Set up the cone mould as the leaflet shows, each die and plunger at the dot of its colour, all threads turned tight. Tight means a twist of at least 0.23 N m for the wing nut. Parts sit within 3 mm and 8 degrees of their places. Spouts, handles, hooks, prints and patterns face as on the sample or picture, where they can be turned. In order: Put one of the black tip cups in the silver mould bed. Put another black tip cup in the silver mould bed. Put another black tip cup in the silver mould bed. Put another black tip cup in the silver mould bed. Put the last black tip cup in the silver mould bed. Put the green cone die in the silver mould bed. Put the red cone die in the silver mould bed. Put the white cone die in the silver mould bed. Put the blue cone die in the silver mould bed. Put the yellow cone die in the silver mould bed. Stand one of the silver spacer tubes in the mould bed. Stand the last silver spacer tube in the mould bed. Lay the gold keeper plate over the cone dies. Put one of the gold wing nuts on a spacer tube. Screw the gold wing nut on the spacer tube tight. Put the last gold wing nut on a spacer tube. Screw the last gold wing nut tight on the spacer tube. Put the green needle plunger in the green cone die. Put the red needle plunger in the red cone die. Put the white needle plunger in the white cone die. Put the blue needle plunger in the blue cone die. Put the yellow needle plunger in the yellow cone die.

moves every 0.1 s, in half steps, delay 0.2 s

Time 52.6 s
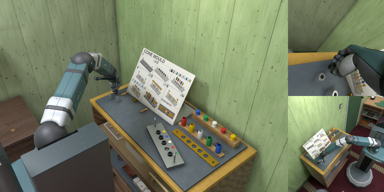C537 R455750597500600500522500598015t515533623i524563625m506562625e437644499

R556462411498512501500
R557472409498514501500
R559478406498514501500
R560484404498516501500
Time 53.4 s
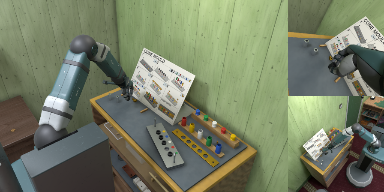C537 R478739560500600500541500591015t515533624i524563625m506562625e446619480

R562496403498518501500t500512497
R562498403498520501500
R562500403500520500500
R562500403500522500500
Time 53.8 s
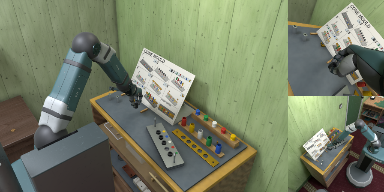C537 R490738541500600500553500585015t515533624i524563625m506562625e451614471

R562502403498522501500
R562506403498522501500
R562508403498524501500
R563510401500524500500
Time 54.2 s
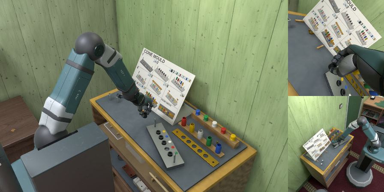C537 R502739522499600500566500575015t515533624i524563625m506562625e456610463

R563512401499524498500
R561516401499524498500
R560520402498524501500
R559528406498524501500
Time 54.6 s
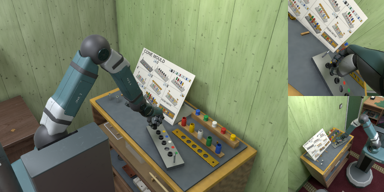C537 R514741502500600500578500562015t515533624i524563625m506562625e463610456

R555536414500522500500
R541540435500518500500
R525536459500510500500
R511522480
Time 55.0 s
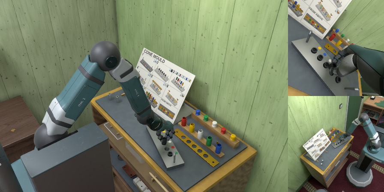C537 R525748486499600500587501549015t515533624i524563625m506562625e471614451

R504508492i498492497
hold
hold
R499502498502502499500
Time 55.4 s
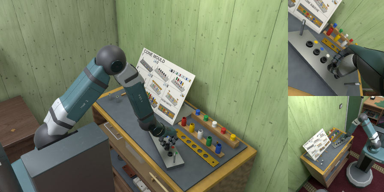C537 R526751484499600500588501548015t514532624i523563625m506562624e474616451

R497504499506506498500
R497508497508508498500
R497510499
R500512500
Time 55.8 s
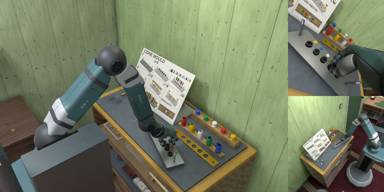C537 R526752483500600503589498545015t514532624i523563625m506562624e474617451

R500512500
R500512500
hold
hold
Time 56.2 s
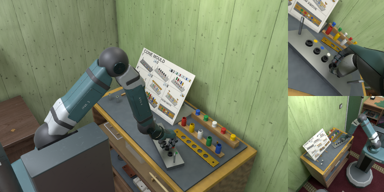C537 R526754483501600503590498544015t514532624i523563625m506562624e476619452

hold
R500502500t500506498i500497499m500498499
R500504500t500499500i500501500m500501500
Rt500498500i500502500m500502500
Rt500496500i500504500m500504500
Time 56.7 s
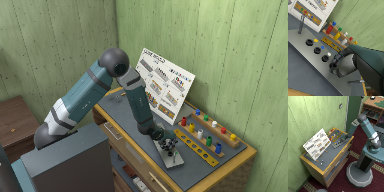C537 R526755483501600503590498544017t514532624i523563625m506563625e476619452

Rt500491500i500508500m500508500
R500500500t501494500i500504500m500504500
R500492500t501489500i500505500m500506500
R504482501t501491500
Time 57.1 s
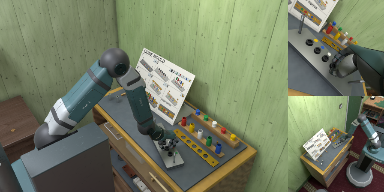C537 R526755483501600503590498544029t514526624i523570625m506569625e476619452

R526470504t500496500
R553464509500502500500
R578468514498504501500t500502500
R593472517498504501500
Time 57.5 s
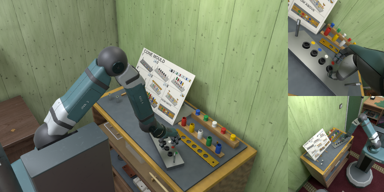C537 R531749484501600503590498544038t515519624i523572625m506573625e475617450

R602474517498504501500
R603478516
R603482516499504498500
R603486516499504498500
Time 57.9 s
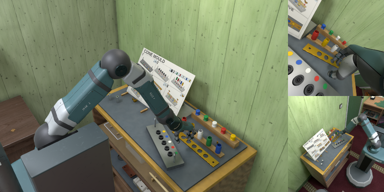C537 R551744488500600501591499541037t515520624i523572625m506573625e479621450

R602490517498502501500
R595494516498502501500
R575504512
R550510507
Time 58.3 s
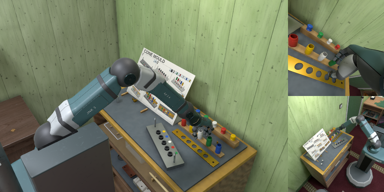C537 R571742492499600500592501540037t515520624i523572625m506573625e487631451

R524508503
R508502500
hold
hold
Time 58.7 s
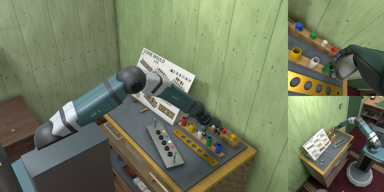C537 R578744493500600500592500539037t515520624i523572625m506573625e490636451

R500512500
R500526500
R498536501500500500500
R498538501t500504500i500497500m501496500
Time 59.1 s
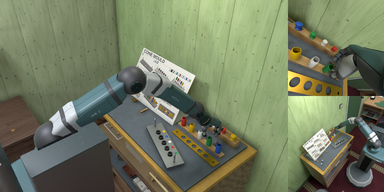C537 R578746493500600500592500539037t515520624i523572625m506573625e490637451

R500534500
R500530500t500504500i500497500
R500516500t500503500i500497500m500496500
Rt500503500i500497500
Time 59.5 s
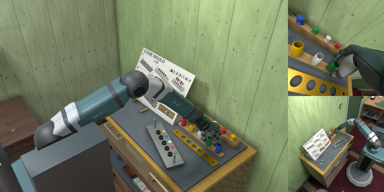C537 R578753493500600500592500539030t515524624i523570625m507569625e492642452

Rt500503500i500497500m500496500
Rt500503500i500497500m500496500
Rt500503500i500497500m500496500
R497498499t500503500i500497500m500496500
